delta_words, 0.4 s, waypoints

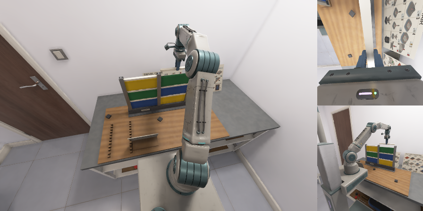R 135 404 713, -1 100 0, -20 0 98, 19. Base. Head -11 49. Camera 855, 0 76 65, 100 0 0

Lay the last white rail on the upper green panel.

R left 2 down 7 tipright 1 close 19 E501500
